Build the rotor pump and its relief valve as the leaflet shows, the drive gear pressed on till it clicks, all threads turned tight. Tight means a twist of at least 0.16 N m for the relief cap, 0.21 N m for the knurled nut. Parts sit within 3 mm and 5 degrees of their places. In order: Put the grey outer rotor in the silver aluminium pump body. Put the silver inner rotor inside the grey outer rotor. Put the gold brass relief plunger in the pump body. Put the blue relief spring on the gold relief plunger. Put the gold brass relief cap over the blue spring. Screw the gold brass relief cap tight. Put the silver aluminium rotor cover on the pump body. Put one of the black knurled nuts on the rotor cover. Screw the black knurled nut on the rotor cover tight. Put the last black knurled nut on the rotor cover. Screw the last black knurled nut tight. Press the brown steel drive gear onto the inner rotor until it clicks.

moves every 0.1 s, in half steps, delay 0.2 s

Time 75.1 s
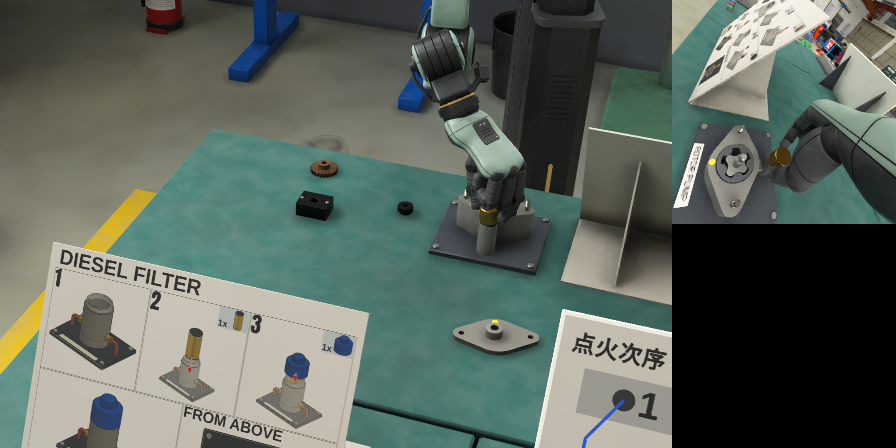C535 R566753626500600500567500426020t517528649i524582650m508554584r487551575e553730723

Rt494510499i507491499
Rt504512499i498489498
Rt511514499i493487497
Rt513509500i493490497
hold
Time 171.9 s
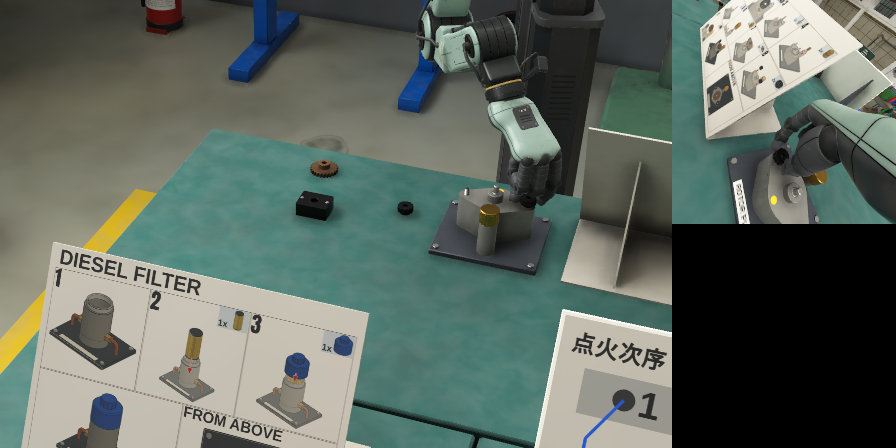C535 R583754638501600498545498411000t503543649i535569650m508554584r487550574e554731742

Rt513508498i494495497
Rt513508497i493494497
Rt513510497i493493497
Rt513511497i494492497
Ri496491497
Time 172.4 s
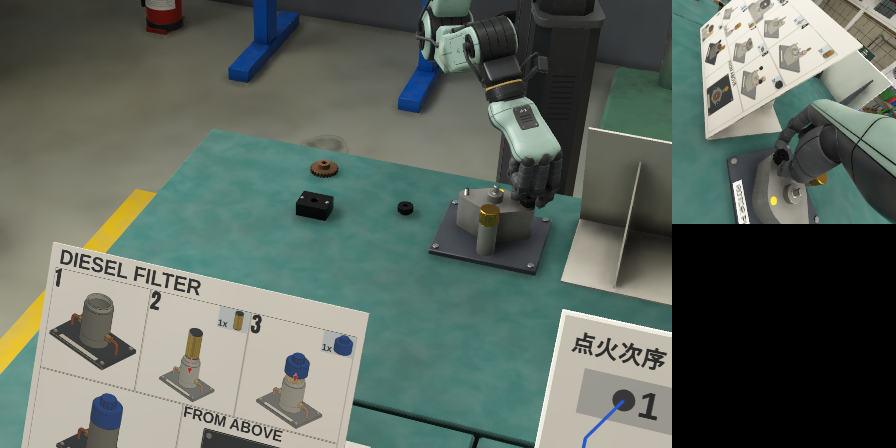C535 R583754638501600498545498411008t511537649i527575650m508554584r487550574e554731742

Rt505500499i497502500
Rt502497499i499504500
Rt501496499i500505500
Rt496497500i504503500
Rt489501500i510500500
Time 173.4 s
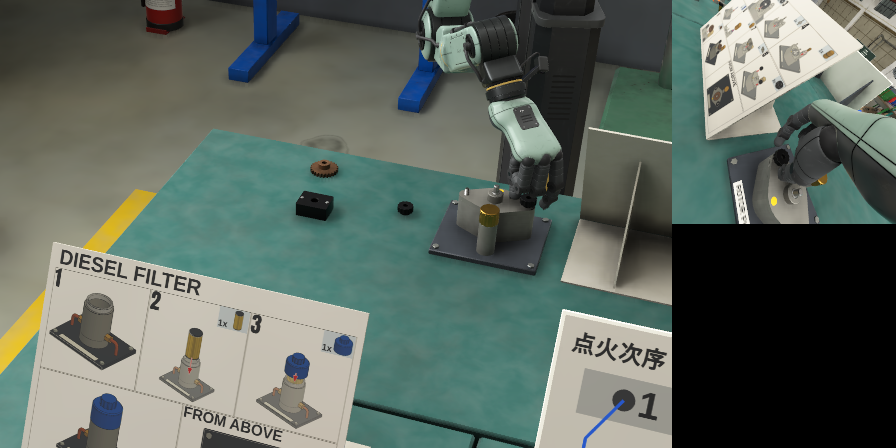C535 R583754638501600498545498411006t500539649i538575650m508554584r487550574e554731742

Rt510512499i494489497
Rt511507499i496495498
Ri495495498
Rt512506499i495496498
Rt512507498i494496497
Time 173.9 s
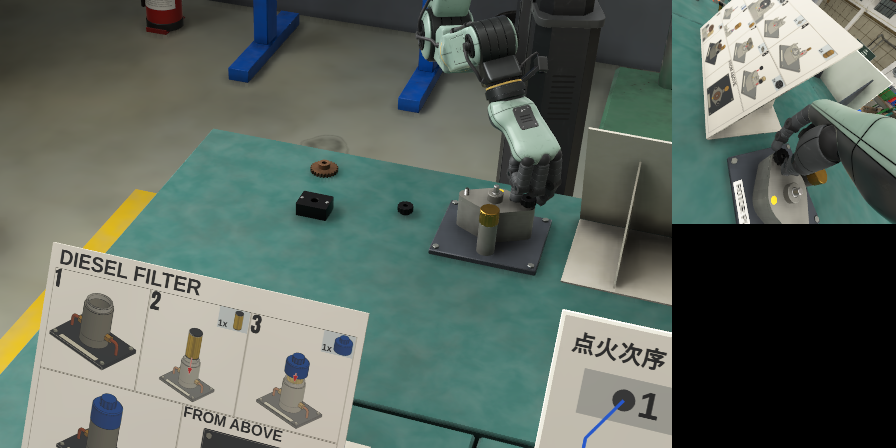C535 R583754638500600498545498411000t504543649i535569650m508554584r487550574e554731742

Rt513508497i493495497
Rt513509497i493494497
Rt513510497i494492498
Ri495491498
Rt509513497
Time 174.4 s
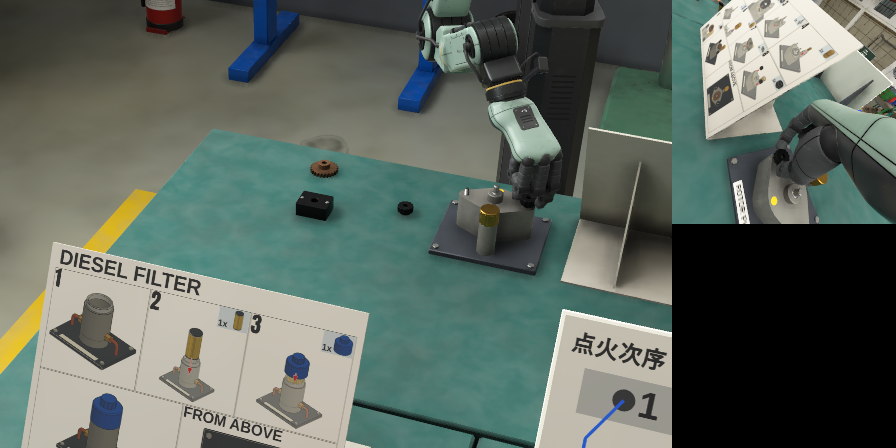C535 R583755638501600498545498411009t513537649i526576650m508554584r487550574e554731742

Rt502499500i498503500
Rt501496500i500505500
Rt498496499i502505499
Rt492499499i508502499
Rt485504500i513497500
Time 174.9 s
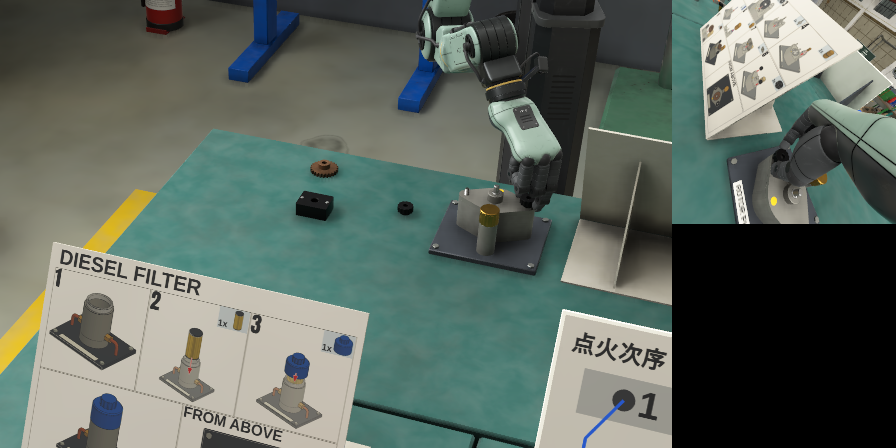C535 R583754638501600498545498411014t519534649i521581650m508554584r487550574e554731742

Rt483508500i515492500
Rt489509500i511491500
Rt498510499i503491499
Rt507511499i496490498
Rt510512499i493489498
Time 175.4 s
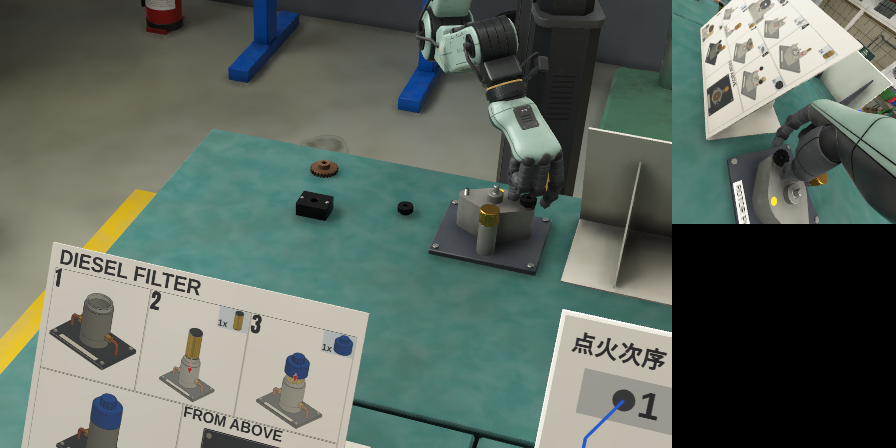C535 R583754638501600498545498411005t501540649i539574650m508554584r487550574e554731742

Rt511508500i495493499
Ri496495499
Rt511507499i495495498
Rt512507498i495495497
Rt513508498i494495497
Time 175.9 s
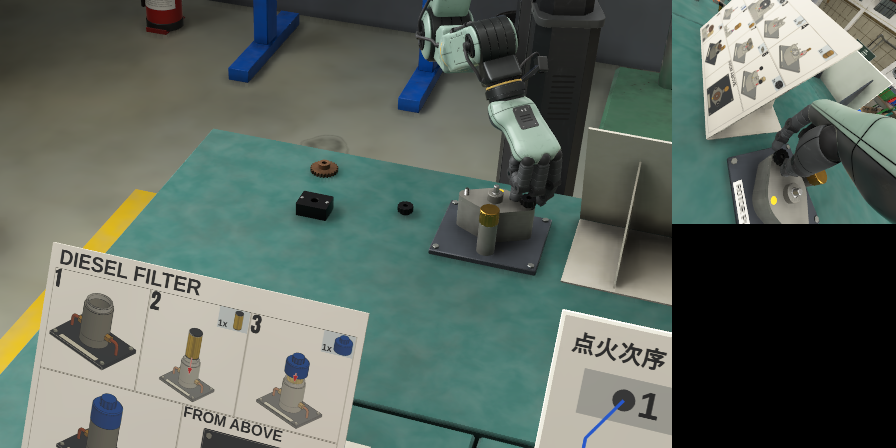C535 R583754638501600498545498411002t505541650i533570650m508554584r487550574e554731742

Rt513509497i493494497
Rt513510497i493493497
Rt512511496i494492497
Rt511512496
Rt504500500i497502500
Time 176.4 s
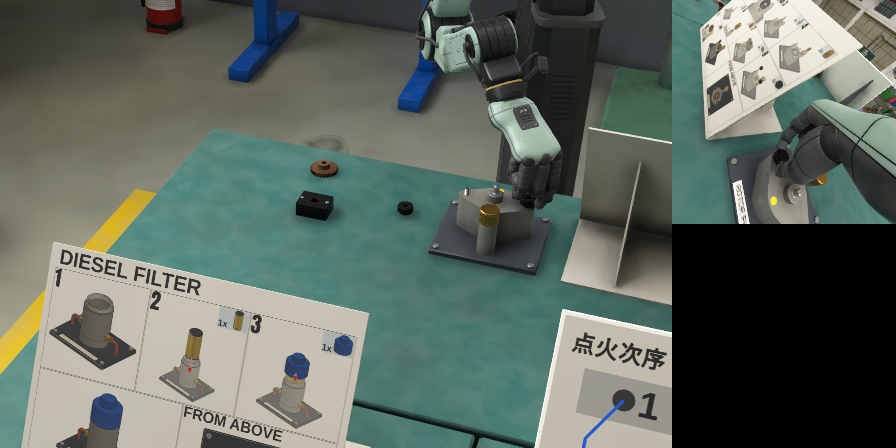C535 R583754638501600498545498411010t514536649i524576650m508554584r487550574e554731742

Rt502497500i499505500
Rt500496500i500505500
Rt495498500i505503500
Rt488502500i511499500
Rt484507500i516494500
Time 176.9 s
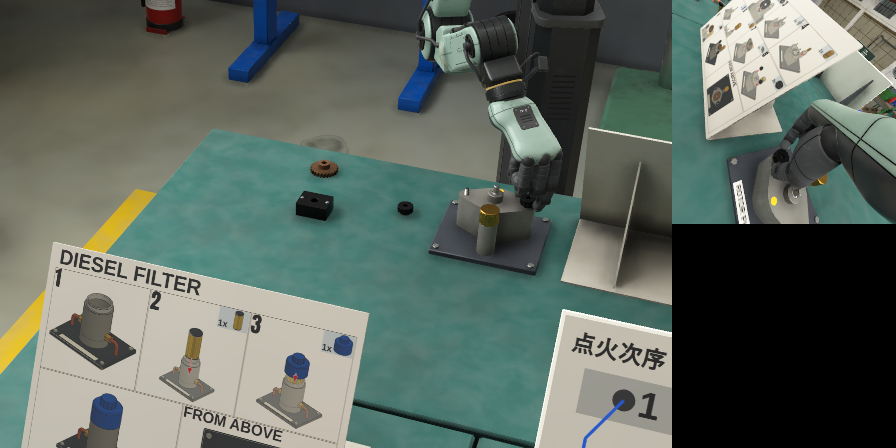C535 R583754638501600498545498411016t518532649i522582650m508554584r487550574e554731742

Rt486509500i514492500
Rt494509499i506491499
Rt503511499i498490498
Rt509512499i493488497
Rt511508500i494492498
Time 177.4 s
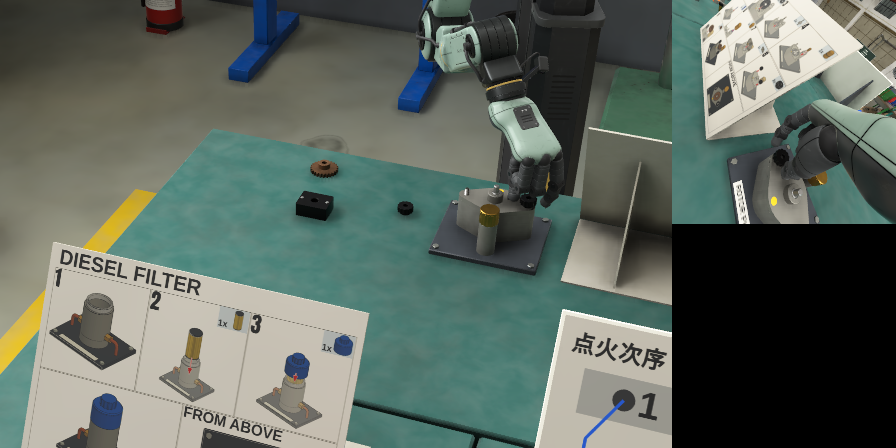C535 R583754638500600498545498411001t501542649i537571649m508554584r487550574e554731742

Rt511507500
Rt511507499i496495498
Rt511507499i495495498
Rt512508498i494495498
Rt513508497i493494497
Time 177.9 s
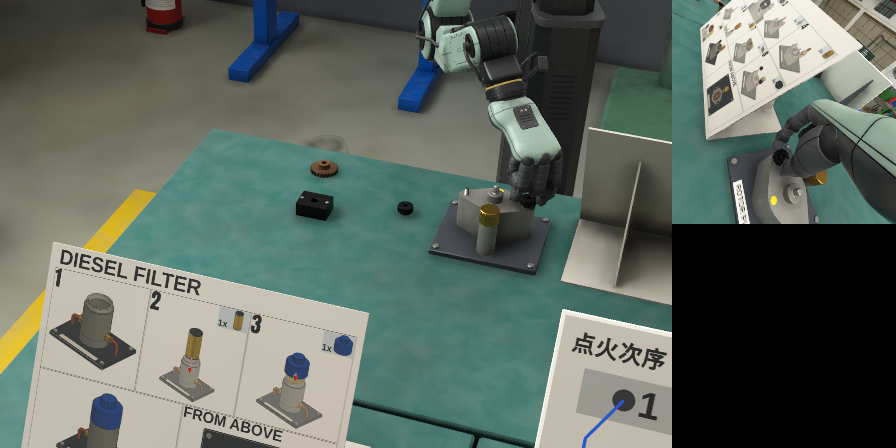C535 R583754638501600498545498411003t506540649i533572650m508554584r487550574e554731742

Rt513509497i493493497
Rt513511497i494492497
Rt511512497i496491498
Rt505501499i497502500
R501500501t503498499i499504500
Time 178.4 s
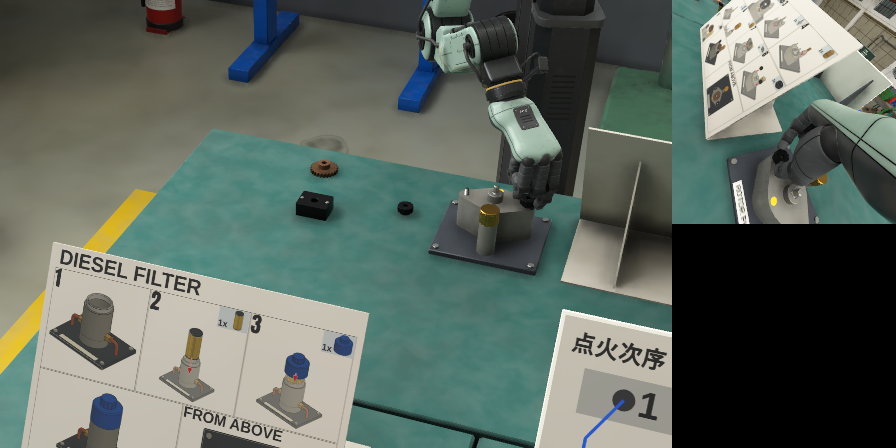C535 R583754638501600498545498411010t515536649i523577650m508554584r487550574e554731742

Rt501496500i499505500
Rt498497500i502504500
Rt491500500i509501500
Rt485505500i515495500
Rt484509500i515492500
